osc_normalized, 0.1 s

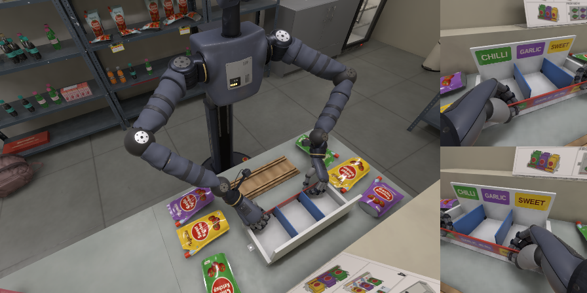R 568 -147 861, 2 58 -82, 100 2 4, 0, tips 18 44 123, 23 57 122, 4 57 125, -13 72 122, -28 74 109. L 562 71 864, 5 -56 -82, -100 -3 -4, 2, tips 16 -43 123, 19 -61 123, 5 -60 125, -13 -74 121, -28 -75 110. Base. Camera 817 -421 1658, -61 27 -75, 45 89 -5

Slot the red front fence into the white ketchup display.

[0.000, 0.000, 0.000, 0.000, 0.000, 0.000, 1.00, 0.000, 0.000, 0.000, 0.000, 0.000, 0.000, 0.000, 0.000, 0.000, 0.000, 0.000, 0.000, 0.000, 0.000, 0.000, 0.000, 0.000, 0.000, 0.000, 0.000, 0.000, -1.00, 0.015, 0.142, -0.073, 0.009, -0.128, -0.071, 0.000, -0.102, -0.049, 0.000, -0.127, -0.048, -0.020, -0.142, -0.069, 0.000, 0.000, 0.000]
